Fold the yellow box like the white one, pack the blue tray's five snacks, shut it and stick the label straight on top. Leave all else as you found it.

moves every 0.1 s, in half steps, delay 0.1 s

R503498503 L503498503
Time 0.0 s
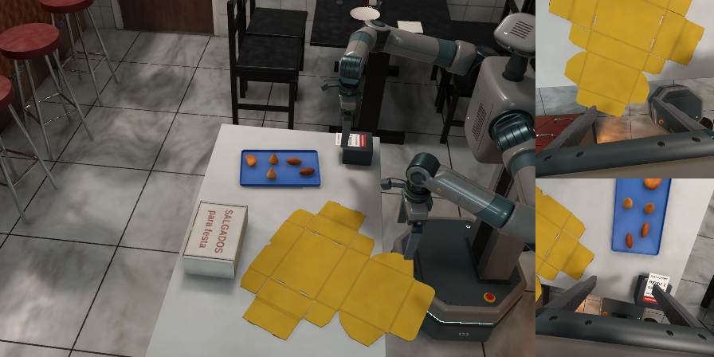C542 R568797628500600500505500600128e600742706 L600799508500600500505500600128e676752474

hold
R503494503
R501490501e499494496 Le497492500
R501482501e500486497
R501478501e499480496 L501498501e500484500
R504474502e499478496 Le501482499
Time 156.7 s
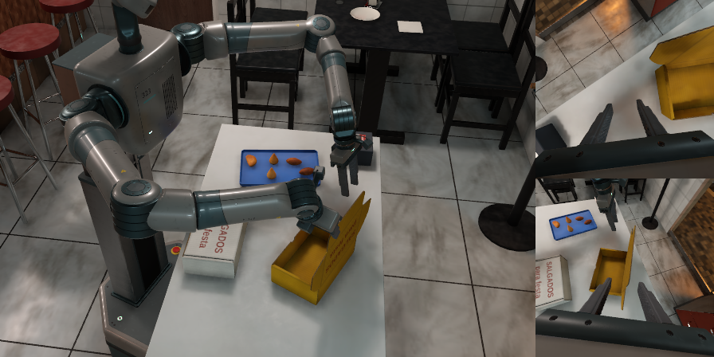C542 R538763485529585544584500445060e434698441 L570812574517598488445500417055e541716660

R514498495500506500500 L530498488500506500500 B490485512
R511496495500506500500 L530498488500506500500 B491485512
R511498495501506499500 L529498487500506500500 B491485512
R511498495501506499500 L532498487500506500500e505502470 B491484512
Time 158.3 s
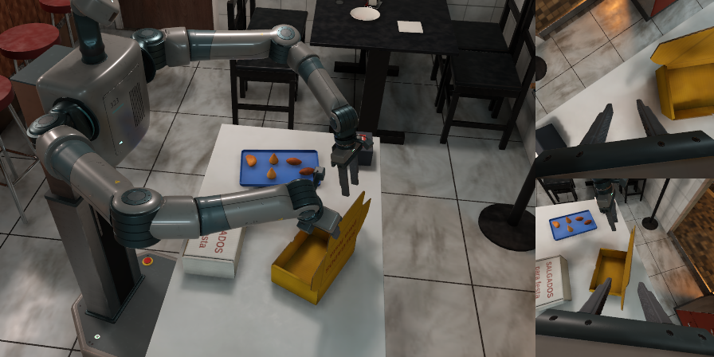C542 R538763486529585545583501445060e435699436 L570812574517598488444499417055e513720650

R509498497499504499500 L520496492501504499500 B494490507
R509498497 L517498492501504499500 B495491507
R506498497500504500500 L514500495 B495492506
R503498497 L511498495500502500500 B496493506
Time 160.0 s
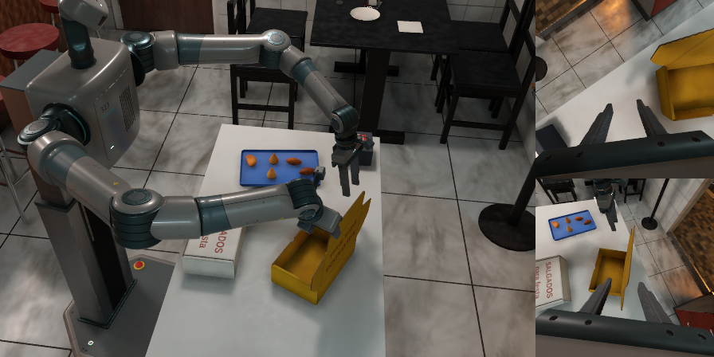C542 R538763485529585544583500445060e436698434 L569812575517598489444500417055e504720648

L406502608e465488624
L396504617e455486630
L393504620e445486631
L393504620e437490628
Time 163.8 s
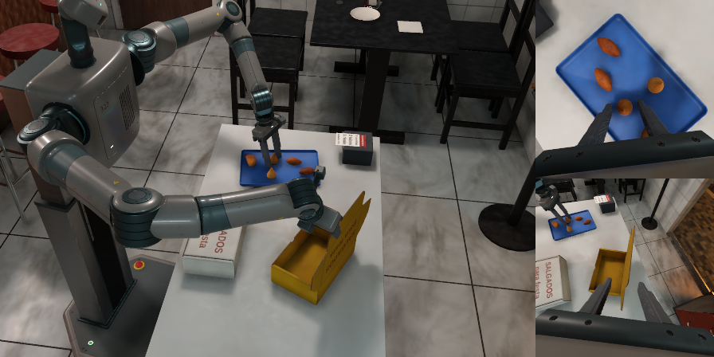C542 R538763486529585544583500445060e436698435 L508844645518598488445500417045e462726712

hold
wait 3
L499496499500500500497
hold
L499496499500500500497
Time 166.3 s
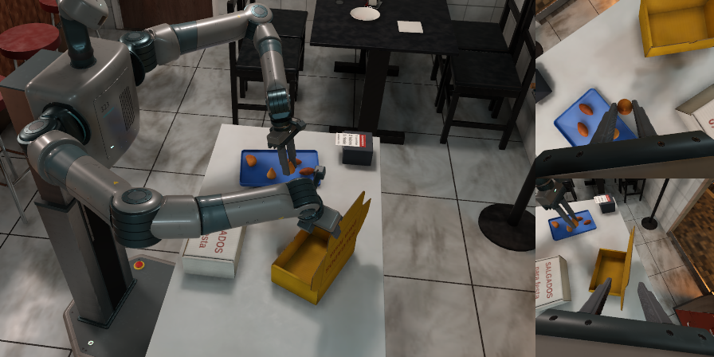C542 R538763486529585544583500445060e436698435 L523812590517598489445500417034e496717672

L532500335e558510335
L532498335e546510339
L532498335e534518335
L533498334e523516335
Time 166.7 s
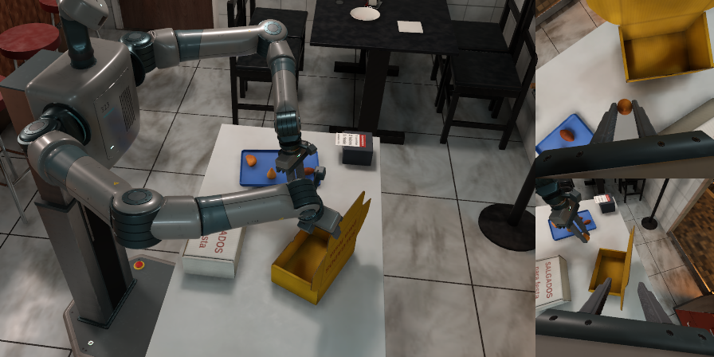C542 R538763485529585544583500445060e436698434 L529813561516598489445500417034e505719645

L533500337
L534500335
L533500337
L533518345
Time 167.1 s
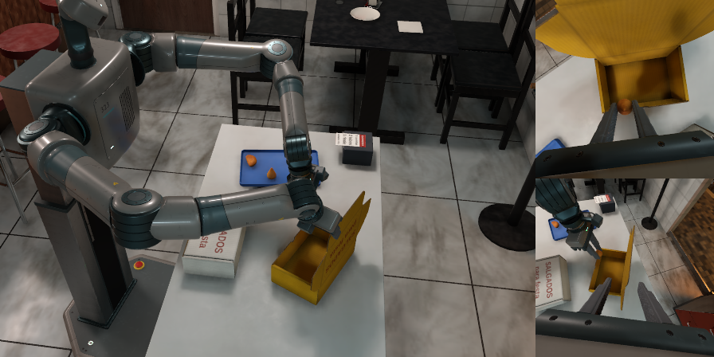C542 R538763485529585544583500445060e436698434 L534813536516598489445500417034e507721624

L529550362e464556339
L527592397e456576363
L520624440e455592397
L515630478e459594434
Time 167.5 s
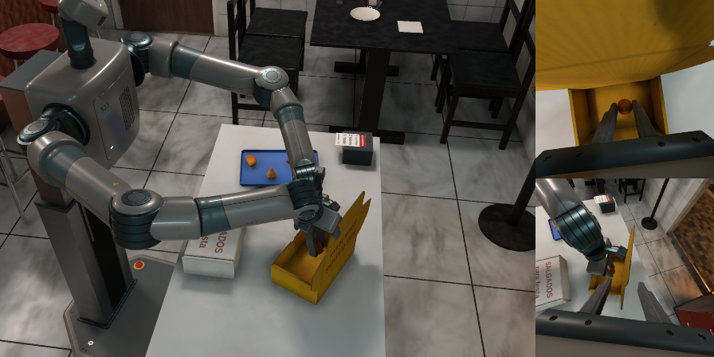C542 R538763485529585544583500445060e435698434 L540823509516598489445500417034e500733592

L510610499
L505578506499500496500
L503550506
L501530504
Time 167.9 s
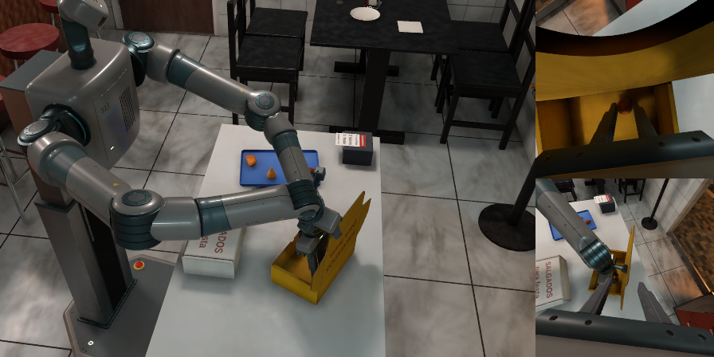C542 R538763485529585544583500445060e435698434 L542841507517598489445500417034e495744587

L500514503
hold
hold
hold
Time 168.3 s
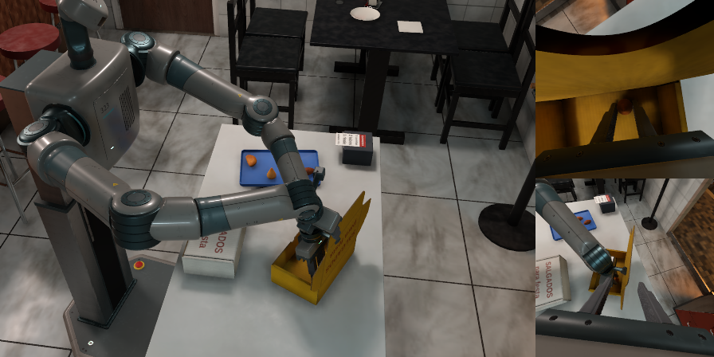C542 R538763485529585544583500445060e435698434 L542844507517598488445500417034e495745586

hold
L498498504500500500512
hold
hold
hold
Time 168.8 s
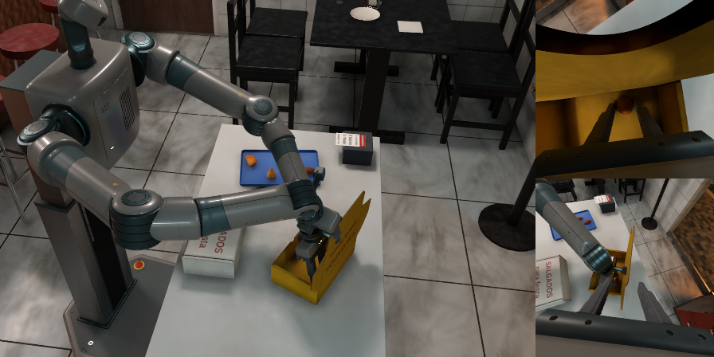C542 R538763485529585544583500445060e435698434 L542844507517598489445500417046e495745586

L496490504
L494462505
L491426508
L490386512e532428533
L482366525e537412548
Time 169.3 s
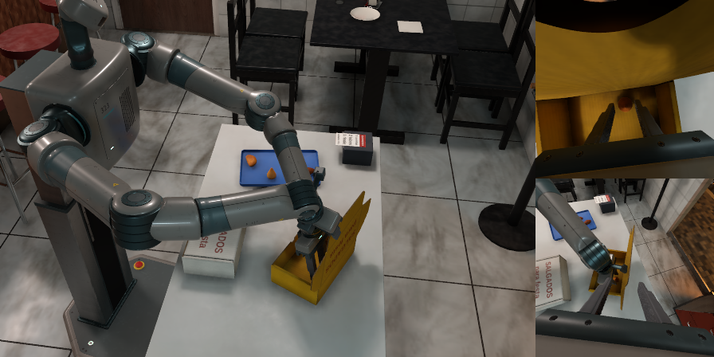C542 R538763485529585544583500445060e435698434 L541834508518598489445500417046e498739591

L477370557e540410580
L470394594e539424611
L467432628e533446640
L463464648e524464648
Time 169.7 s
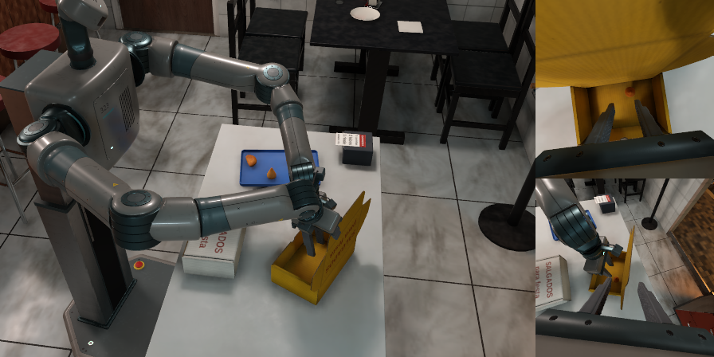C542 R538763485529585545583500445060e436698434 L537815521518598488445500417046e505724608

L462486657e514476649
L463496659501500501503
L462496657
L462496657501500501506
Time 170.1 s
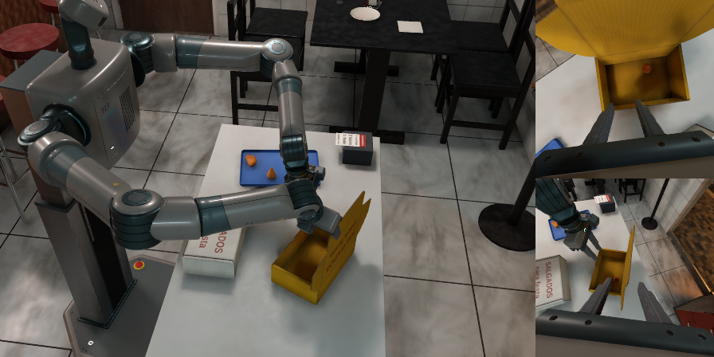C542 R538763485529585544583500445060e435698434 L531813547519598488445500417049e506720635

L460496659e474490651
L461496660500500503504e466488642
L463496659
L463496656
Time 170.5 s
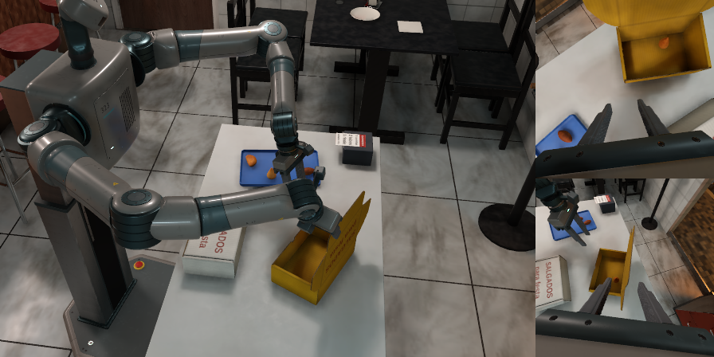C542 R538763485529585544583500445060e436698434 L525813574518598488444500417059e501718661

L463496656
L460496653e428494634
L460498650501506501500e420494628
L455506642501516501500e415494619
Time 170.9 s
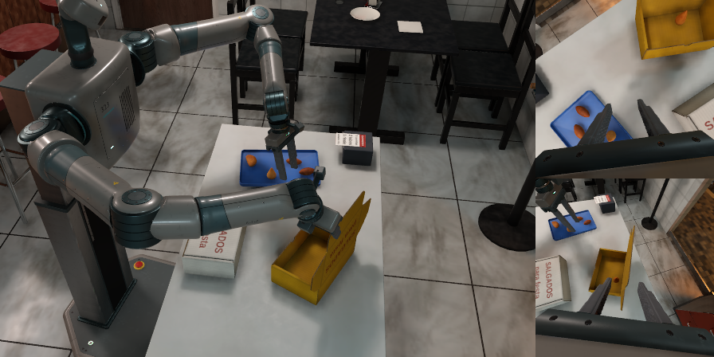C542 R538763486529585544583500445060e436698434 L519812600518598488444500417059e488717686

L448522623501534501500
L440542606501548501500
L444558583501540501500
L451562565
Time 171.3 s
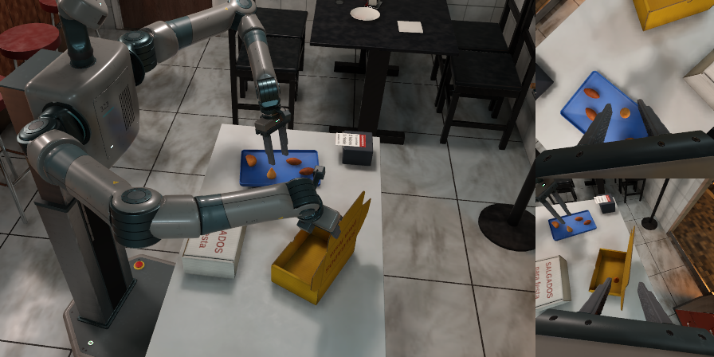C542 R538763486529585544583500445060e436698434 L510818620514598484427500432059e473718704

L468546539
L482524519
hold
hold
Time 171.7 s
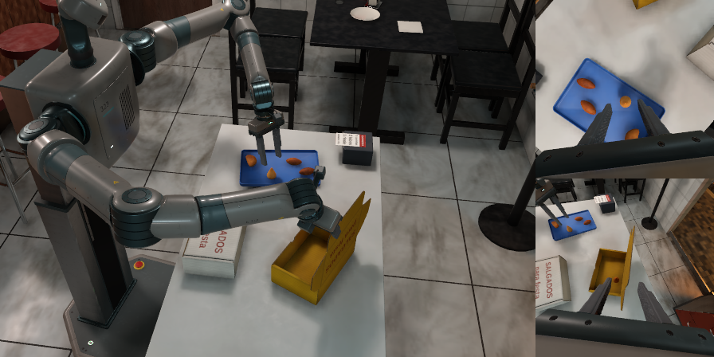C542 R538763486529585544583500445060e436698435 L506825625513598484425500434059e469720707

hold
L497518497
L499540496500502497500
L499566496
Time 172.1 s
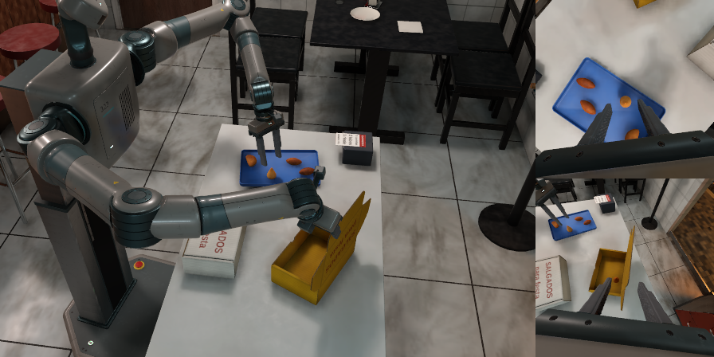C542 R538763486529585544583500445060e436698435 L506827625513598485425500434059e470722706

L500576497
L499572499e526526472
L499560499e522522477
L499540499
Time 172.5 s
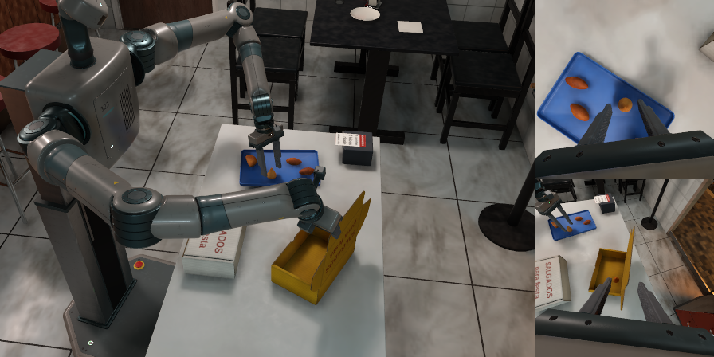C542 R538763486529585544583500445060e436698435 L506840625514598484424500435059e474726702

L496526498
L497514500
hold
hold
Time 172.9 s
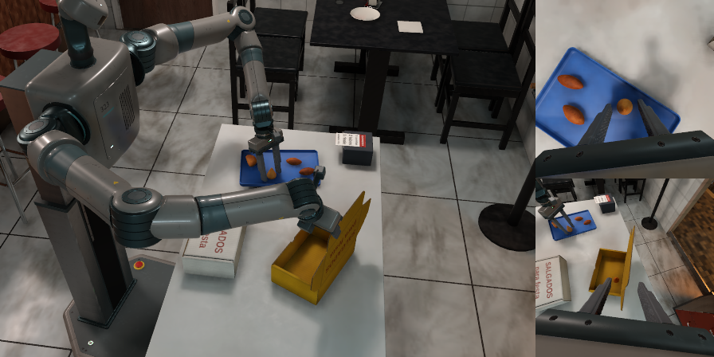C542 R538763486529585544583500445060e436698435 L506844625514598484424500434059e474728701

L499496499500500500480
hold
hold
L497498500
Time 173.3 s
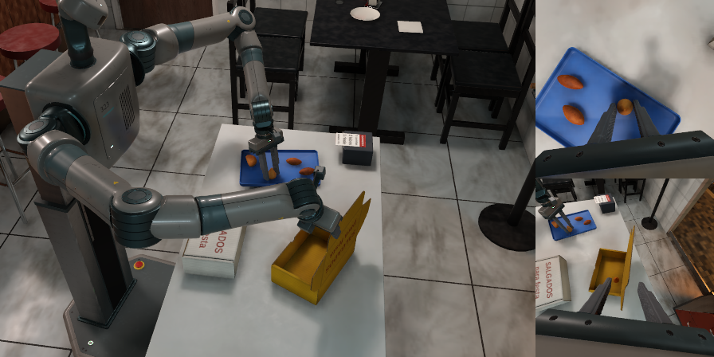C542 R538763486529585544583500445060e436698435 L506844625514598484424500434039e474728701

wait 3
L499498499500500500497
L499498499500500500496
L499498499500500500497
hold
L497498500500500500497
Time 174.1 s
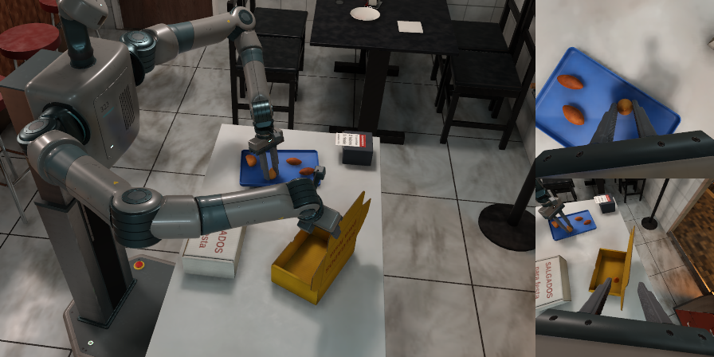C542 R538763486529585544583500445060e436698435 L506844625514598484424500434033e475728701

hold
L497492500
L497464500
L499426499
L497386497
L502362493501496499500
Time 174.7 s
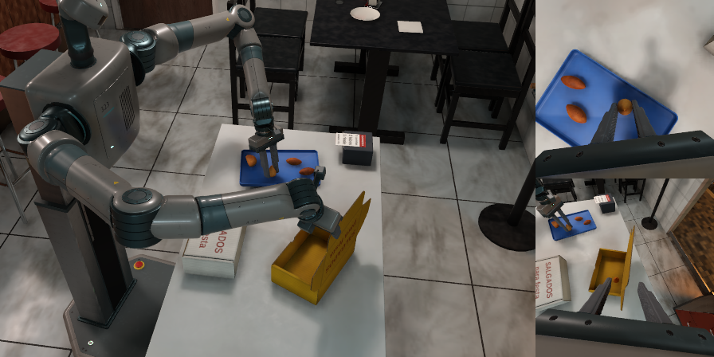C542 R539763486529585544583500445060e436698435 L506839625514598484425500434033e473726703

L518366467500484500500e507448499
L539388436500470500500
L559426400500460500500
L569458377501460501500
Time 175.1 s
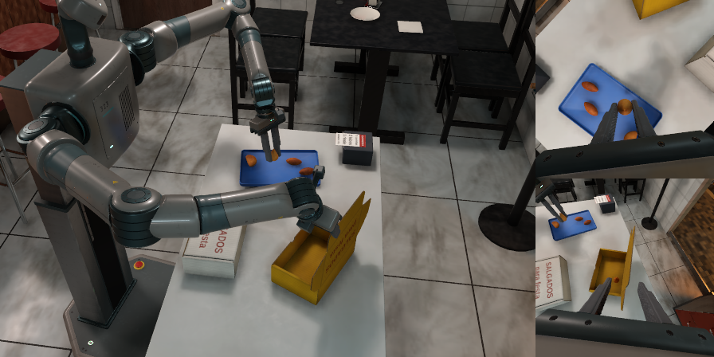C542 R538763486529585544583500445060e436698435 L509817620515598485430500429032e472718704

L568482362501472501500
L561494355500486500500e599498357
L554498353
L552498352
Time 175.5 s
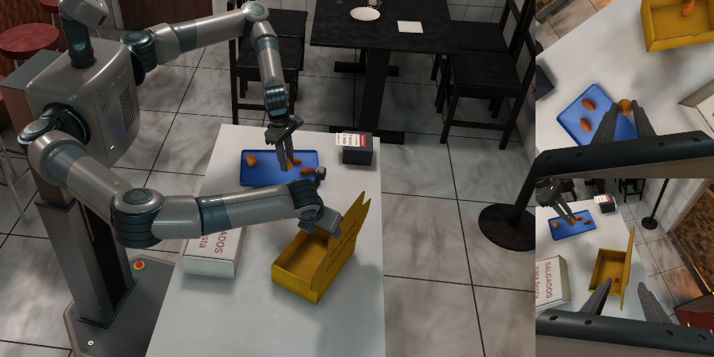C542 R539763485529585544583500445060e436698435 L521812598517598489444500417032e490717684

L552498352
L552500352e554510350
L554500353
L554500353
